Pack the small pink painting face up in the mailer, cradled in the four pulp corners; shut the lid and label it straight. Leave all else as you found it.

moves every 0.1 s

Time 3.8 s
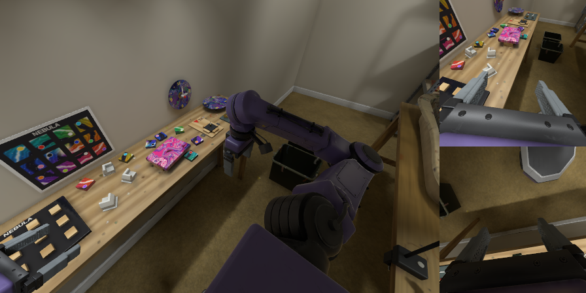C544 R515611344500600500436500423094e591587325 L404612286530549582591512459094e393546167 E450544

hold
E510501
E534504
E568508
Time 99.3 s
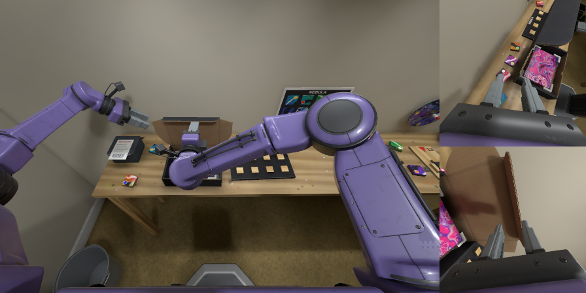C550 R478606361499522597501403522036e550550304 L426617381567571521530500405037e386571286 E500550

R535500491486492514500
R547502502481490519500
R557505509477489522500
R561505510475488523500
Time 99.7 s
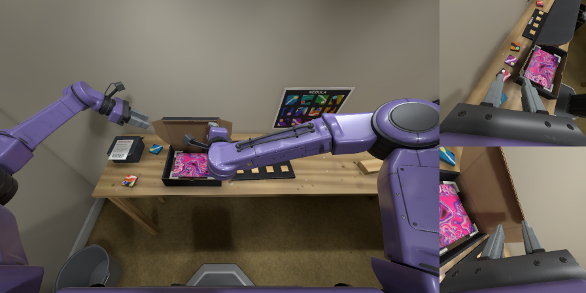C550 R495607360479543588518413547036e579552303 L426617381567571521530500405037e386571286 E500550

R562505508473489523500e601533459
R561504508471490522500
R555505510470491521500e561522456
R546506515470492520500e539521468
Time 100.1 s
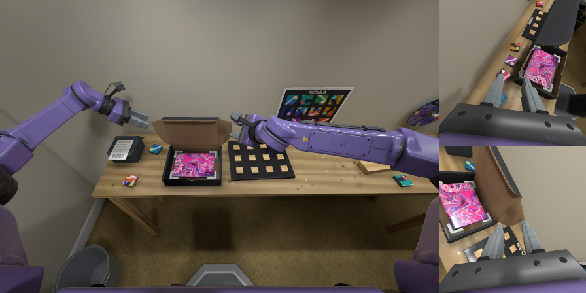C550 R515609363456562565530442576036e610562289 L426617381567571521531500405037e385571286 E500550

R530510523469493519500e514523490
R514513533468493517500
R496516538469494515500
R485516537472494513500
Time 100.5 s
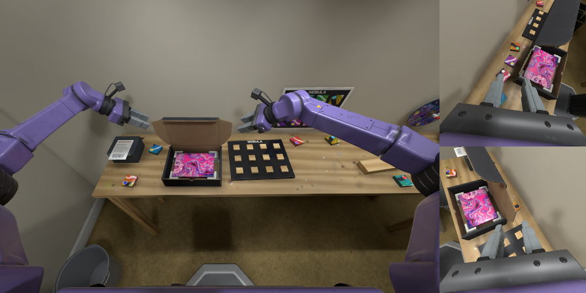C550 R520614375439571535532481593036e610569290 L426617381567571521531500405037e385571286 E500550

R483513528479496509500
R488509519486497506500
R495504509493499503500
hold
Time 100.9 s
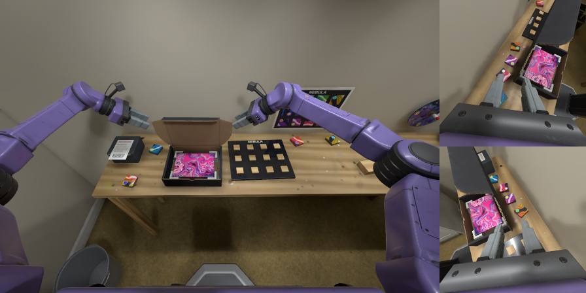C550 R516617381432571520529500596036e598573299 L426617381567571521531500405037e386571286 E500550

hold
R500500500
hold
hold
hold
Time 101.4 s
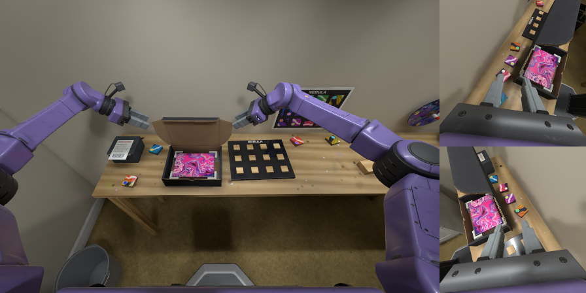C550 R516617381432571521529500596036e598573299 L426617381567571521531500405037e386571286 E500550

R496504499501499500500 L504504499501499500500
R492508499 L509508498502499500500
R486515499502499500500 L514514498
R483518499502499500500 L518517499502500500500
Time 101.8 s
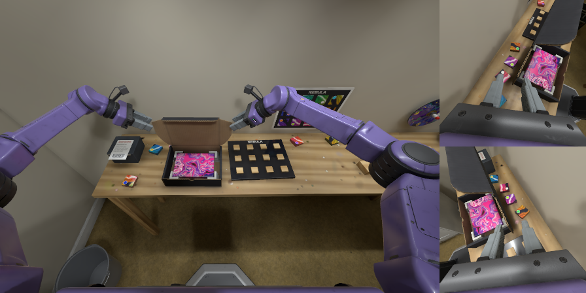C550 R513620381432570521528498596036e597575300 L429620381567570523531501405037e385572285 E500550

R481520499 L519519500
R482519500 L519519500
R485515500 L516515500
R490510500 L511511500
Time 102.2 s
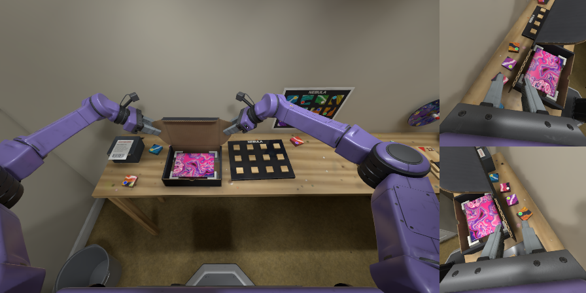C550 R507627381432570521527498596036e593578301 L436627381567570524531502405037e386575286 E500550

R494505499 L506505500
R498502499500500500496 L502502499500499500496
R500500493500502500500 L501500493500498500500
R500500488500505500500 L500500488500496500496
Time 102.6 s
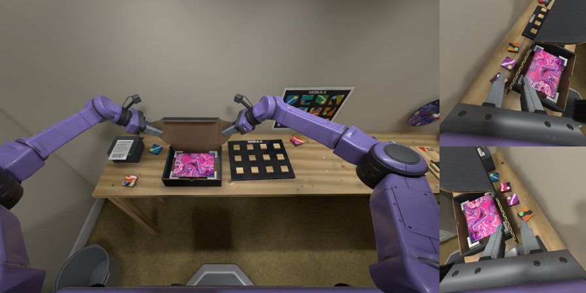C550 R506628379432570522529498596032e593578301 L437628380567570525533502405029e385575285 E500550

R500500487500511500496 L501500488500490500500
R499500490500517500500 L501499490500484500496
R498500492500524500496 L502500493500477499500
R496499493500529501500 L503500493500472499496
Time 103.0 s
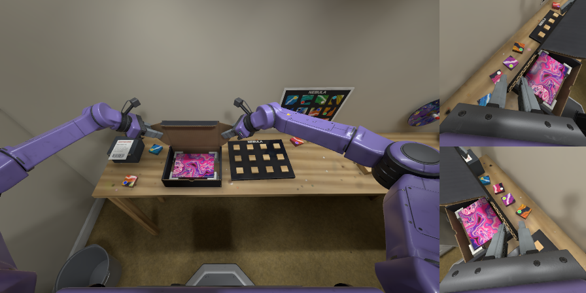C550 R506628376439571536549497587024e598574299 L437628376560570538552502414021e379574278 E500550

R495500492501532501496e501479499 L505501492501469499500
R493500491502532502500e496489502 L507500492502469499496
R491500491503532502496 L509500492502470498500e493492488
R489500493503531502500 L512500493502470498496e497496495
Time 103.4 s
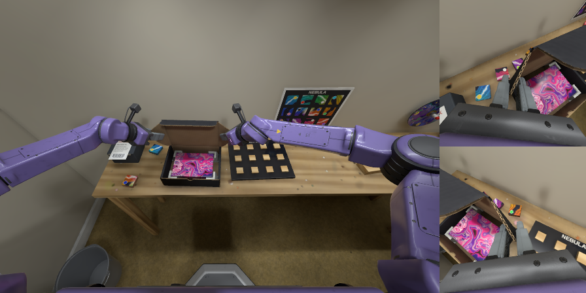C550 R504628373457569558579497561018e598569299 L438628374542569559580502440015e375570271 E500550

R489500494503532502496 L511501493503470498500
R490500495504532502500 L510500494505470498496
R492500496504523502496 L506499496504479499500
L503499499503489500497
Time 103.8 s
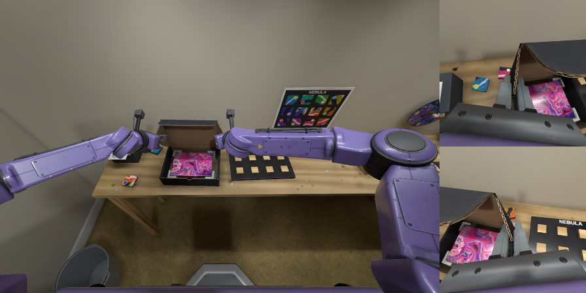C550 R501628371477566572595498532011e590569303 L441628371523566572595502468009e375571271 E500550

R499500500501503500497
R501500500 L501500501500499501497
R501500500500501500497 L501500500
L501500500500500500500
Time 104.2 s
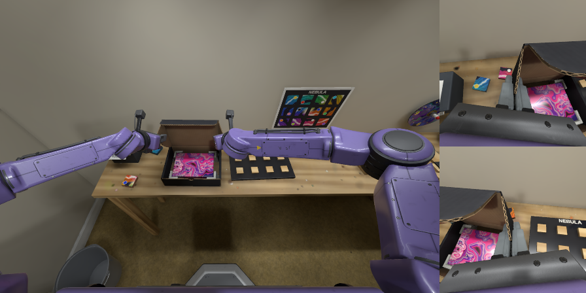C550 R501628371478565572595498531007e589569303 L442628371521565573595503470007e375571271 E500550

hold
hold
R497502496504513501500 L503502496504487499500
R494503492509525503500 L506503492508476497500
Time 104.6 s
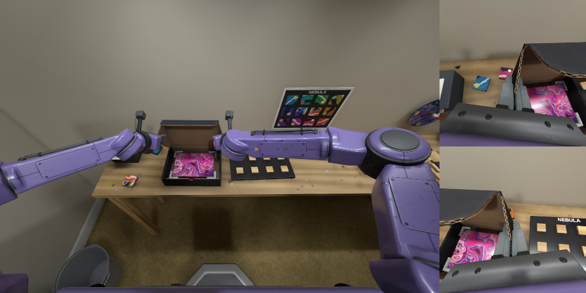C550 R501629371483564575597498524007e588569304 L442629371516564575597503477007e375571272 E500550

R492504489513530504500 L508504489512472495500
R493505489514525505500 L506505489514477495500
R495507488515516504500 L504507488516484496500
R497509486517510503500 L503509487518490498500
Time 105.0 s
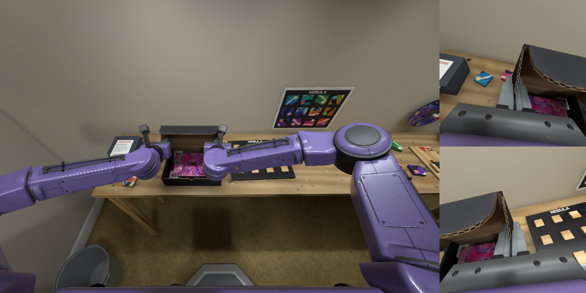C550 R499631366503549587600502495006e574570307 L444631367497549587600499504007e378576276 E500550

R499511485520505501500 L502510485520496499500
R499512484521502500500 L501512485521499499500
R500514485522500499500 L500514485521500500500
R500515486522500499500 L500515486521500500500
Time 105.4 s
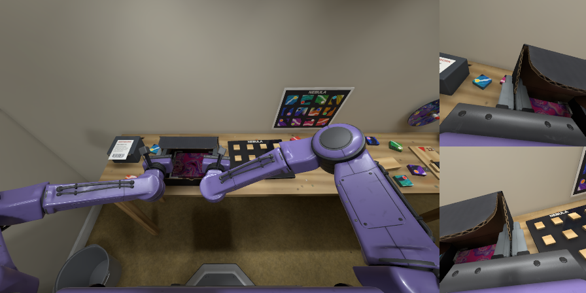C550 R498635361505525597600504493006e565571309 L444635362496525597600496505007e379583276 E500550

R500515488521500500500 L501515488521500500500
R500515489520500500500 L501515489520500500500
R500514491517500500500 L501514491518500500500
R500512492515500500500 L501512492515500500500
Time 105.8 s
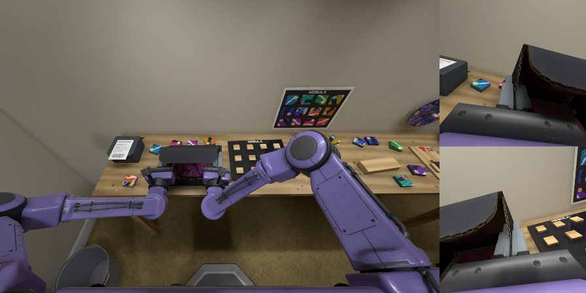C550 R498640358505501600600505495006e552576308 L444640358496500600600495504007e382591278 E500550

R500509495511500500500 L501509495511500500500
R499506496508500500500 L501507496507500500500
R499503498 L501504498504500500500
L501502499501500500518
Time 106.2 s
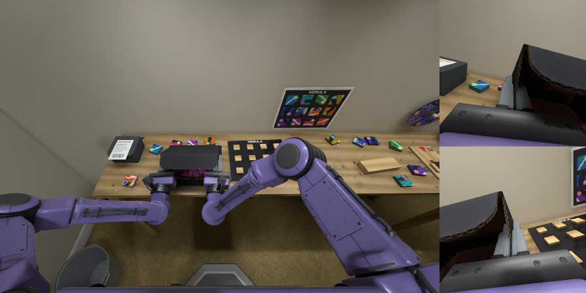C550 R498642357505491599600506495006e545579307 L444642357496491599600494504006e385595280 E500550

hold
hold
L500499500
L500499499
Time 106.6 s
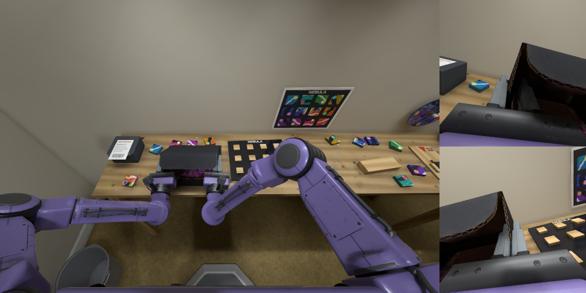C550 R498642357505492600600506495006e545579307 L444642357496492600600494504024e385595280 E500550

L500500493496500501500
L500501483491500501500e489496488
L500502469483500500500
L501504458477500500500
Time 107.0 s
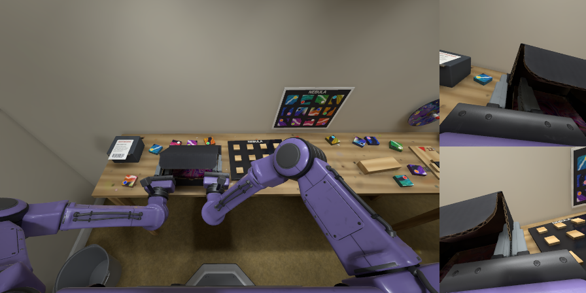C550 R498642357505492600600506496006e545579307 L444643351496501600600495504024e381593276 E500550

L501504455474500500500
L499504460474500501500
L491503477476502502500
L483502494476504503500
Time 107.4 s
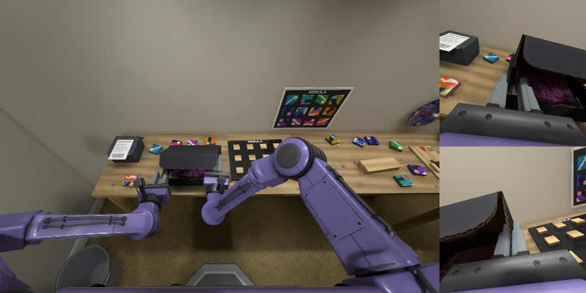C550 R498642357505492600600506495006e545579307 L443644337497535594600498504024e374587267 E500550

L473501510474506504500
L467499519471507504500
L467496526470509504500
L473491530470511504500
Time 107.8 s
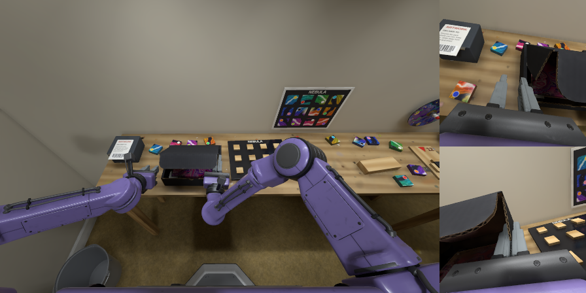C550 R498642357505492600600506495006e545579307 L433644343500561579600504496024e369578257 E500550

L481486535470513504500
L491479542468516505500
L502474547469519505500e525478556
L514473547472520502500
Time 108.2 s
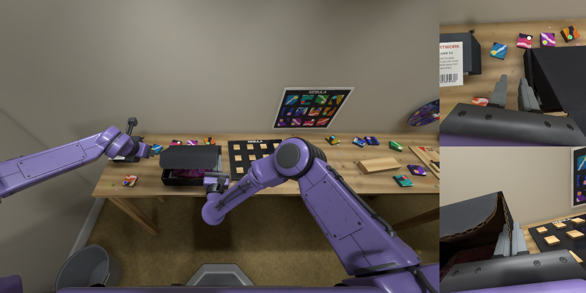C550 R498642356505492600600506495006e545579307 L429636360508588546596505473024e373570267 E500550

L525480541478520497500
L539491533487519488500
L552502526495517481500
L562510522500516475500
